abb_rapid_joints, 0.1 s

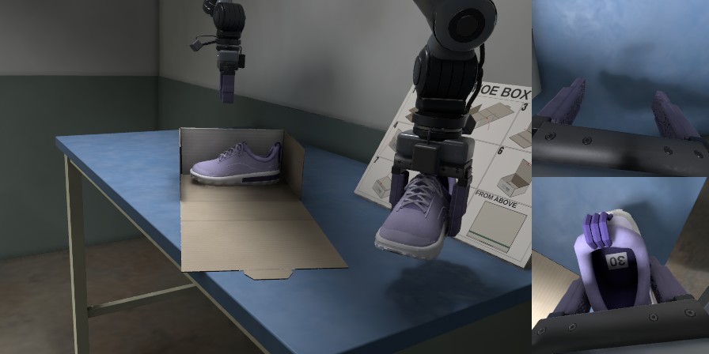R joints 9 58 -48 75 -47 -21 -151, 308 -480 87, 0 0 -100, 80 -60 0, 73. L joints -44 60 -49 125 12 -56 68, 6 259 166, 0 0 -100, -11 99 0, 94. Torso joints 708. Base. Camera 30 -1164 328, 7 96 -26, 100 -5 5
T_ROB_R: MoveAbsJ [9.4,58.3,-48.1,74.7,-46.9,-21.3,-150.7], vmax, fine, tool0;
T_ROB_R: g_MoveTo 72.6;
T_ROB_L: MoveAbsJ [-43.8,60.4,-49.2,125.2,11.5,-55.8,67.7], vmax, fine, tool0;
T_ROB_L: g_MoveTo 93.7;
Set_torso [708.1];
Set_base [0.0,0.0,0.0];

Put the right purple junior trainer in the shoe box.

T_ROB_R: MoveAbsJ [7.3,64.8,-45.8,86.3,-50.9,-22.6,-142.2], vmax, fine, tool0;
T_ROB_R: g_MoveTo 62.6;
T_ROB_L: MoveAbsJ [-43.8,60.4,-49.2,125.2,11.6,-55.8,67.7], vmax, fine, tool0;
Set_base [-0.2,0.0,0.0];
